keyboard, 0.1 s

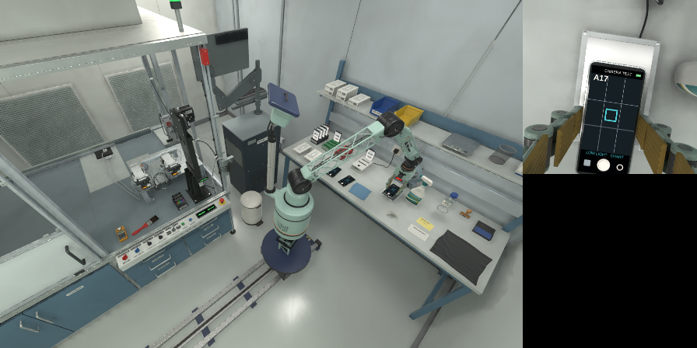R 1110 1373 1211, -1 100 0, 62 0 -78, 77. Base. Camera 1450, 0 70 71, 100 0 0

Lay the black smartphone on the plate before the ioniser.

> d7 f7 w6 x17
